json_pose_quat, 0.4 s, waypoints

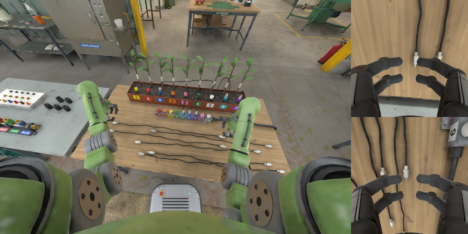R 453 -315 872, 4 5 -100, 99 -15 3, 25, tips 18 -20 130, 18 20 131, -18 20 131, -18 -20 131. L 569 430 868, 6 -5 -100, -99 14 -6, 24, tips 18 20 130, 18 -20 130, -18 -20 130, -18 20 131. Base. Head 0 55. Camera 106 1 1523, 57 0 -82, 0 -100 0
{"right": {"position": [0.453, -0.315, 0.872], "rotation": [0.009, -0.757, -0.653, -0.032], "gripper": 0.025, "thumb": [0.018, -0.020, 0.130], "index": [0.018, 0.020, 0.131], "middle": [-0.018, 0.020, 0.131], "ring": [-0.018, -0.020, 0.131]}, "left": {"position": [0.569, 0.430, 0.868], "rotation": [0.005, -0.655, 0.755, -0.037], "gripper": 0.024, "thumb": [0.018, 0.020, 0.130], "index": [0.018, -0.020, 0.130], "middle": [-0.018, -0.020, 0.130], "ring": [-0.018, 0.020, 0.131]}, "base": [0.000, 0.000, 0.000], "head": [0.001, 0.958]}

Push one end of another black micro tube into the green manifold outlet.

{"right": {"position": [0.448, -0.316, 0.868], "rotation": [0.001, -0.757, -0.653, -0.001], "gripper": 0.024, "middle": [-0.018, 0.021, 0.131]}, "left": {"position": [0.562, 0.445, 0.865], "rotation": [-0.002, -0.652, 0.758, -0.003], "thumb": [0.018, 0.021, 0.130], "middle": [-0.018, -0.021, 0.130], "ring": [-0.018, 0.020, 0.130]}, "base": [0.000, 0.001, 0.000]}
